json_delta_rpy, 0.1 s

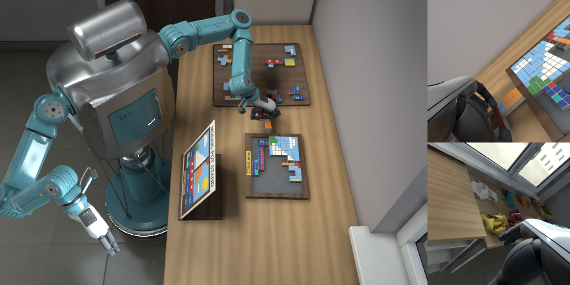R 473 -329 231, 0 0 -100, 100 0 0, 96, tips 15 -12 123, 21 106 124, 4 106 125. L 379 432 55, -1 0 -100, -61 -79 1, 26, tips 16 -18 107, 16 -74 108, 6 -45 63. Base. Camera 1015 -354 1299, -45 36 -82, 65 76 -2

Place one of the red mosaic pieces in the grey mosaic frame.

{"left": {"position": {"x": 17.1, "y": -16.1, "z": -0.5}, "rotation": {"roll": 0.0, "pitch": -0.3, "yaw": 0.8}, "grip": 0.11}}
